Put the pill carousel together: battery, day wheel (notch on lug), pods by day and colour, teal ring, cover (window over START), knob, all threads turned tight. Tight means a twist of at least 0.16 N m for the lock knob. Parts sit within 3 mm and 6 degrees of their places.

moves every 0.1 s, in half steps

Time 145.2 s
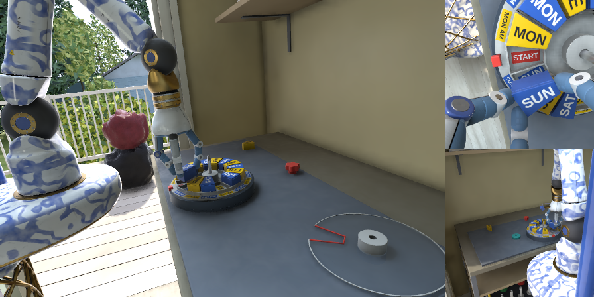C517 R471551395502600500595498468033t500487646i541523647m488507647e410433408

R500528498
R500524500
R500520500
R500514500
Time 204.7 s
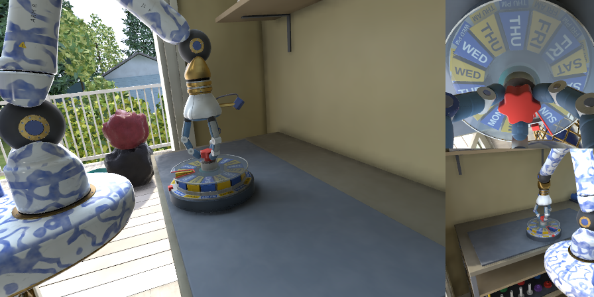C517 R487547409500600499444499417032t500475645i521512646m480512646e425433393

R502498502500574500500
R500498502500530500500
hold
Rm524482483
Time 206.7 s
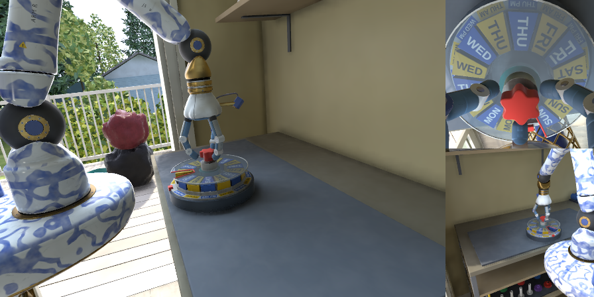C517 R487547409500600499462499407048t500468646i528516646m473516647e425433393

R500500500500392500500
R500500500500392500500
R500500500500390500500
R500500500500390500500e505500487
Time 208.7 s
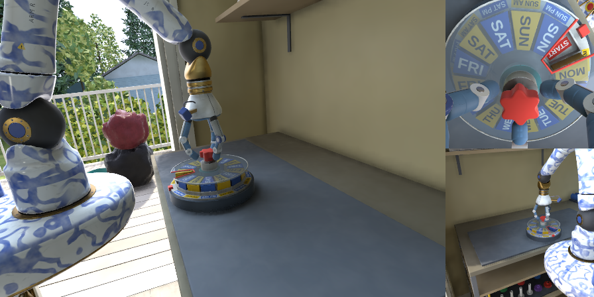C517 R487547409500600500428500570048t500468646i528516646m472516647e427433386

R500498500500392500500
R500500500500424500500
R500500500500468500500
hold
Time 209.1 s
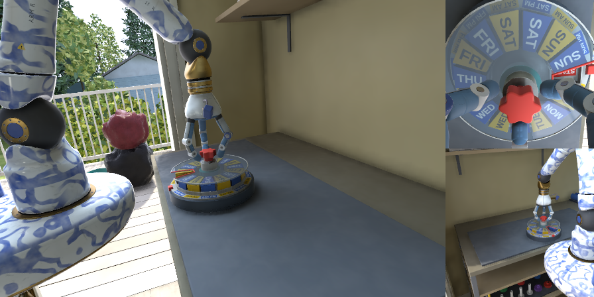C517 R487547409500600500405500531048t500468646i528516646m472516647e428433385

hold
Rt500504500i497498500m504498500
Rt500505500i496498500m505497500
Ri496498500m505497500
Rt500505500i496498500m505497500
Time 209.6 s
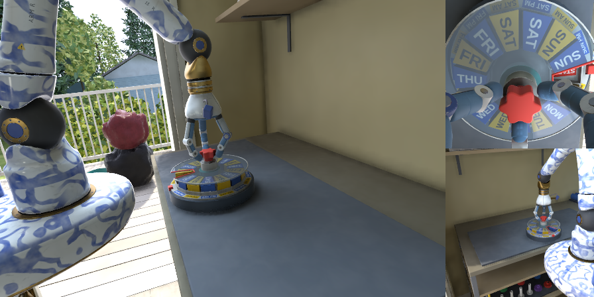C517 R487547409500600500405500531040t500472646i524514646m476514647e428433385

Rt500505500i496498500m505498500
Rt500501500i499499500m502499499
Rt500509496i487492494m514492493
Rt500518491i477487487m524486486
R500500498500508500500t500520490i474485485m526485484
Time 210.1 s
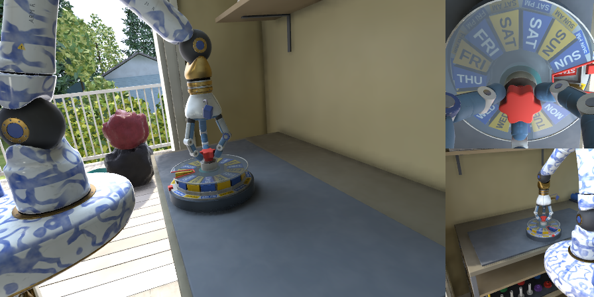C517 R487547409500600500405500531033t500476646i522513646m479512646e428433385

R500498498500534500500t500521490i474485484m527485484
R498498500500562500500t500521490i473484483m528484483
R500498500500588500500i472484483
R500498500500604500500i472486484
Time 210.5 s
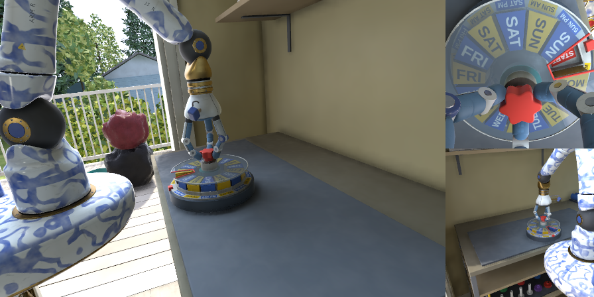C517 R488547409500600500428500569032t500476646i522511646m480513646e428433386

R498498500500608500500m526483483
R498498500500608500500
R498498500500610502500
R498498500500610502500
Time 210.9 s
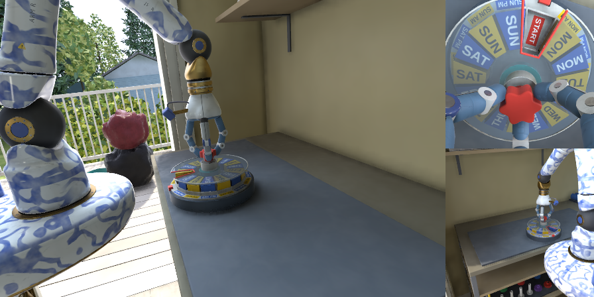C517 R488547409500600500503500600032t500476646i522512646m480512646e427433387

R498498500500610500500
R498498500500610500500
R500498502502610500500i472487484m525482484
R500498502500610500500
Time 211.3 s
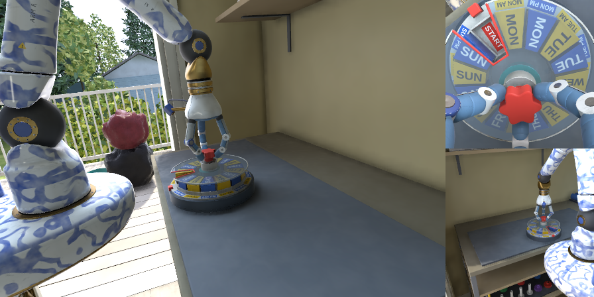C517 R487547409499600500577500564032t500476646i522512646m480512646e427433389

R500498502500610500500
R500498502500610500500
R500498502502610500500
R500498502502610500500
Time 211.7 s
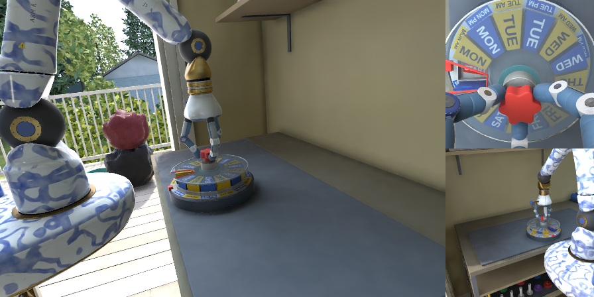C517 R487547409500600500599500485032t500476646i521512646m479512646e426433390

R500498502500610500500
R500498502500610500500
R500498502500608500500
R500498502500610500500
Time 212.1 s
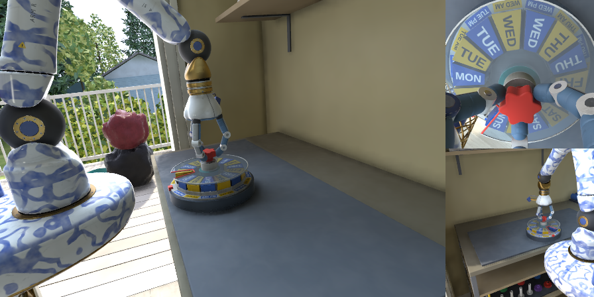C517 R487547409500600500554500416032t500476646i521512646m479512646e426433391

R500498502500610500500
R500498502502610500500t500520490i474487485m526483484
R500498502502610500500
R502498500500610500500
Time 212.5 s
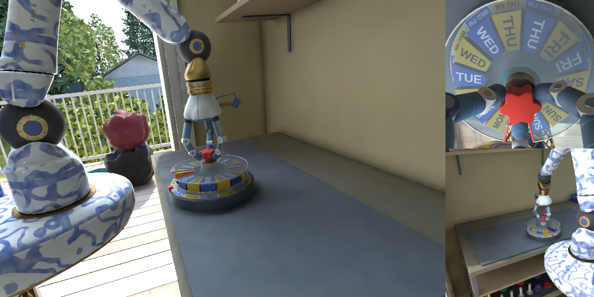C517 R487547409500600501473501404032t500476646i522512646m480512646e425433393

R502498500500610500500
R500498502500596500500
R500498502500554500500i473487484m526482483
hold
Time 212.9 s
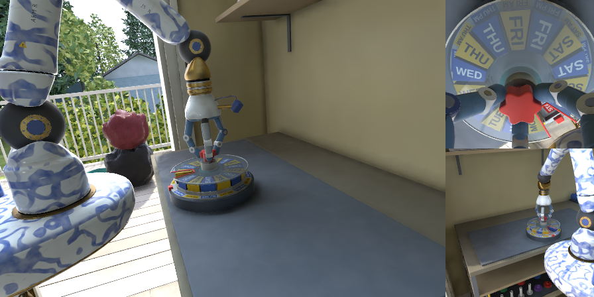C517 R487547409500600500420500440032t500476645i522512646m480512646e425433394

hold
Rt500519491i475488486m523484485
Rt500509497i488494495m511492495
Rt500499500i500500501m500500501
Rt500499500i501500500m499500500
R500500500500500500500t500499500i500501500m499500500
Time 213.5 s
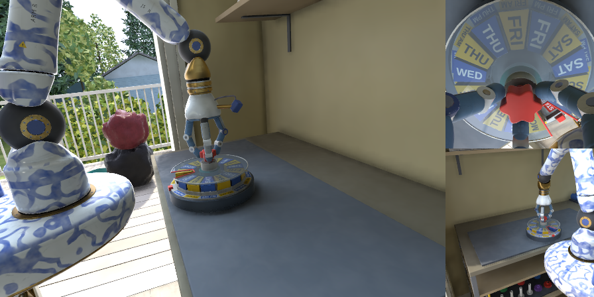C517 R487547409500600500420500441037t500474646i524513647m478514647e425433394

Rt500498499i500501499m498500499
Rt500496499i502502499m497501499
Rt500495501i504503500m494503500
Rt500496501
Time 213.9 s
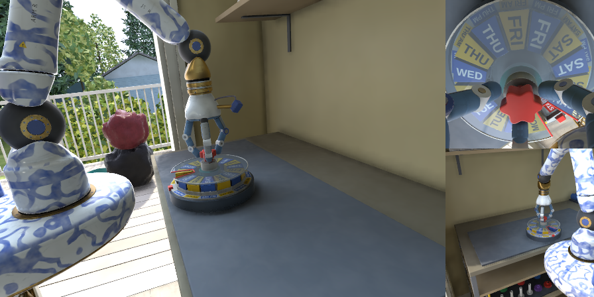C517 R487547409500600500420500441045t500470646i527515646m474515646e425433394

hold
hold
R500498500500480500500t500499500
R500498500500454500500
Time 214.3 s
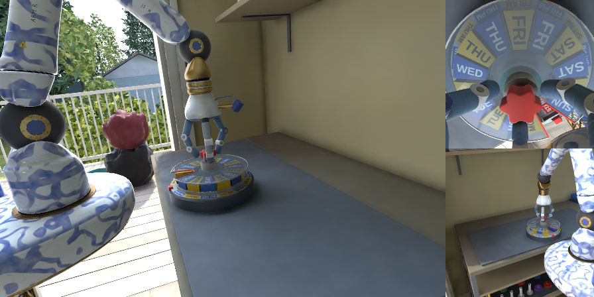C517 R487547409500600500427500432049t500468646i528516646m472517647e425433394

R500500500500428500500
R500500498500408500500
R500500498500398500500
R500500498500396500500
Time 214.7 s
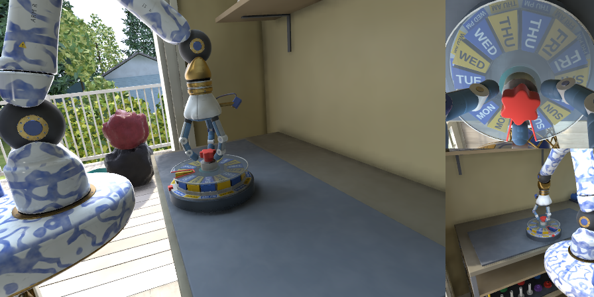C517 R487547409500600500489500401049t500468646i528516646m472517647e425433393

R500498500500396500500
R500498500500396500500
R500500500500396500500
R500500500500396500500
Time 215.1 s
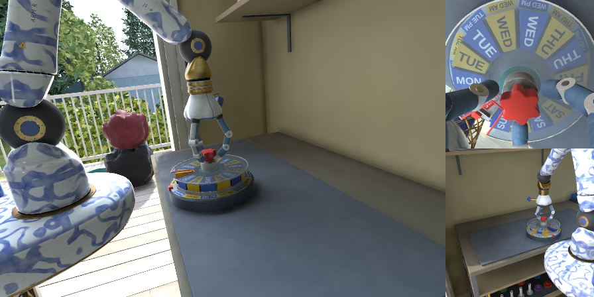C517 R487547409499600500556500417049t500468646i528516646m472517647e426433392

R500500500500396500500
R500500500500394500500
R500500500500396500500
R500498500500396500500e503500486
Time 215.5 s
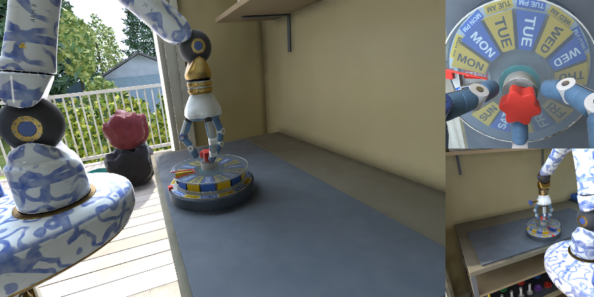C517 R487547409500600499598500483049t500468646i528516646m472517647e426433390

R500498500500396500500
R500500498500396500500
R500500500498394500500
R500500500498394500500
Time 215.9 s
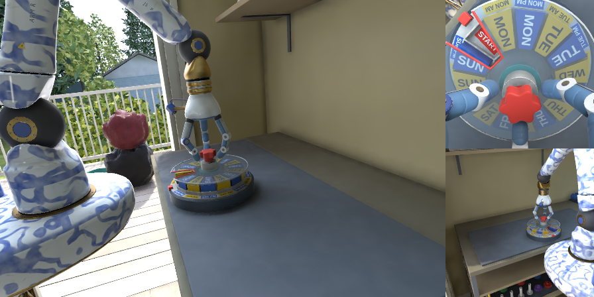C517 R487547409501600499574500567049t500468646i528516646m472517647e426433388

R500500500500396502500
R500500500500396502500
R500500500500396500500
R500500500500398500500
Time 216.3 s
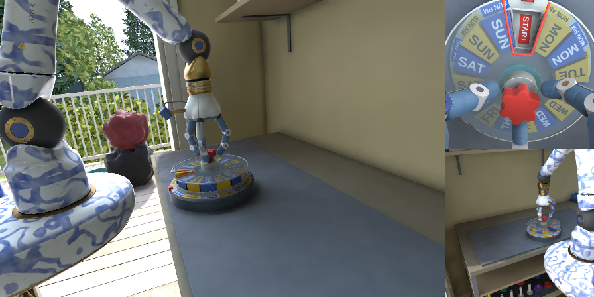C517 R487547409501600499503501600049t500468646i528516646m472517647e427433387

R500500500500428500500
R500500500500470500500
hold
hold
Rm501499500
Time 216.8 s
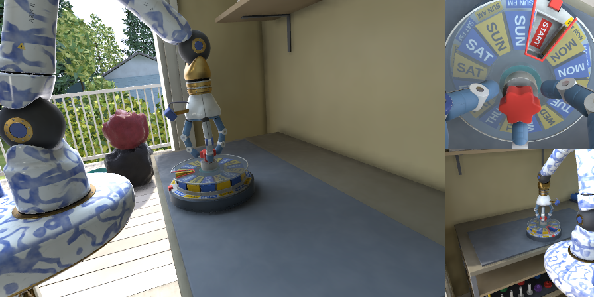C517 R487547409501600500480501598049t500468646i528516646m472517647e427433386

Rt500506500i495497500m504497500
Rt500510500i491495500
Rt500504500i496498500m504497500
Rt500502500i496498500m504498500
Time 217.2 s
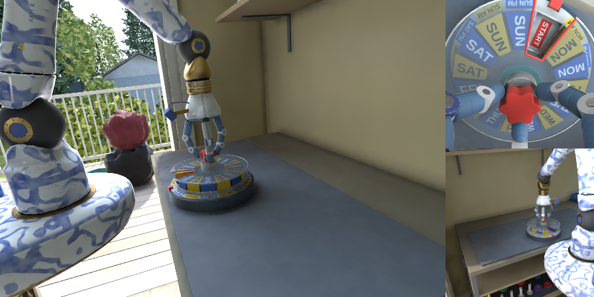C517 R487547409501600500480501598038t500474647i523513647m476514647e427433386

Rt500499500i501500500m504498500
Rt500507498i492495497m507496497
Rt500516493i481489490m518490490
Rt500521490i474485485m524486486
R500498500500520500500t500517493i479488489m520489490
R500498500500548500500t500517493i479487489m520488490
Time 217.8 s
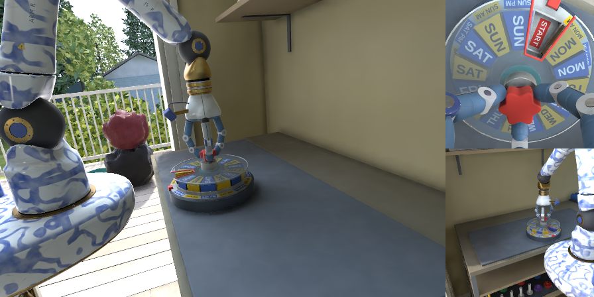C517 R487547409500600499487501599033t500476646i521512646m479512646e427433387

R500498500500576500500i478488488m521487488
R500498500500598500500t500518492
R500498500500608500500t500520491i475487486m522485487
R500498500500610500500t500522490i472485484m525484485
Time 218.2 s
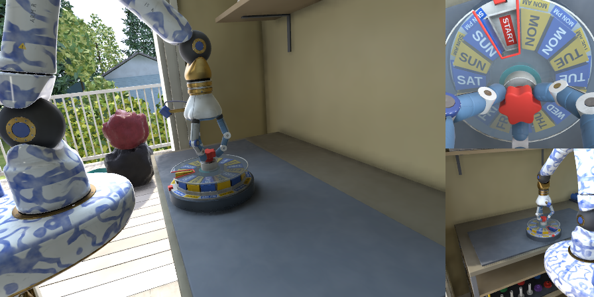C517 R487547409500600499553501585033t500476646i522512646m479513646e427433388

R500498502500610500500t500523489i471485483m526483484
R500498502500610500500t500522489
R500498500502610500500i472485483
R500498500502610500500m525484484
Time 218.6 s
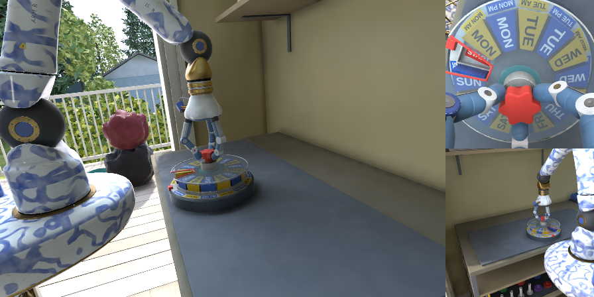C517 R487547409499600500599501516032t500476646i521512646m479512646e427433389

R500498502500610500500
R500498502500610500500t500521490i473485484
R500498500500612500500
R500498500500612500500
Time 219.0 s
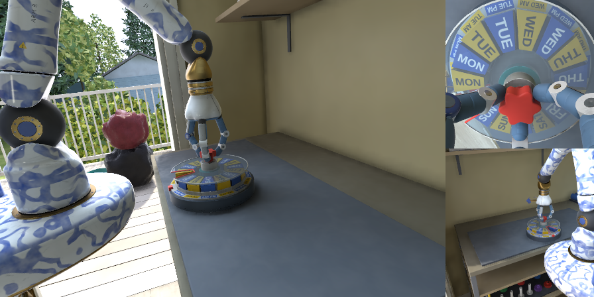C517 R487547409499600500583501445032t500476646i521512646m479512646e427433391

R502498502500610500500
R500498502500610500500
R500498500500590500500
R502498500500560500500
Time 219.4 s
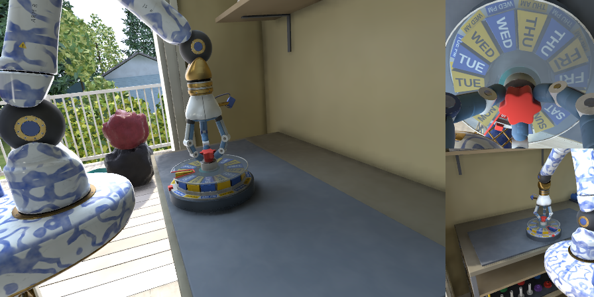C517 R487547409499600501509501400032t500476646i521512646m479512646e426433392

R502498502500544500500
R500498500500540500500
R500498500500540500500
R502498500500540500500
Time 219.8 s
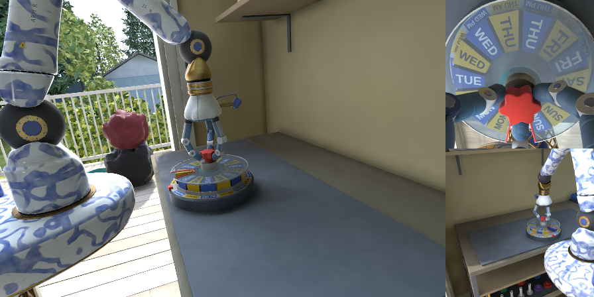C517 R487547409500600501476501403032t500476646i521511646m480513646e426433392

R502498500500540500500i472486484m524482485
R502498502500540500500
R500498500500540500500
R500498500500540500500i471489484m522480485
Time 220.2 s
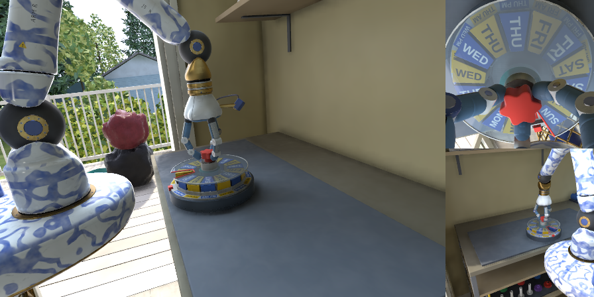C517 R487547409500600501448501414032t500477646i523510646m481515645e425433393

R502498500500534500500
R502498500500522500500t500520491i471491485m519479486
R500498500500516500500
R500498500500514500500t500519491i471493485m518477486
